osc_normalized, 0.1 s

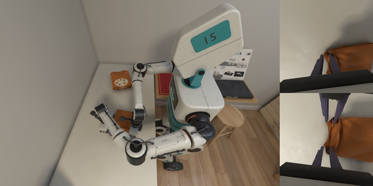R 395 158 817, 21 9 -97, -17 -98 -12, 24. L 523 135 819, -9 6 -99, -18 -98 -5, 24. Base. Camera 334 490 1675, 1 -64 -77, -100 -3 1

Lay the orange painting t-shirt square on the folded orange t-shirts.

[0.005, 0.020, 0.009, 0.027, 0.004, -0.010, 0.62, -0.002, 0.021, 0.017, 0.000, 0.000, 0.000, 0.63, 0.000, 0.000, 0.000]
